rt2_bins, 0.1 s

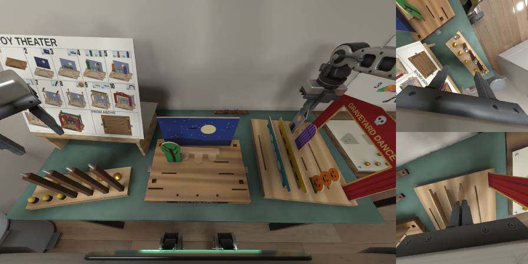R 528 -417 135, -1 0 -100, -9 -100 0, 3. L 289 330 286, 0 0 -100, -71 70 0, 60. Base. Head 0 52. Camera 115 0 531, 61 0 -79, 0 -100 0

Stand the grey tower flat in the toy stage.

0 128 128 131 128 128 128 255 128 128 128 128 128 128 117 128 128 128 128 128
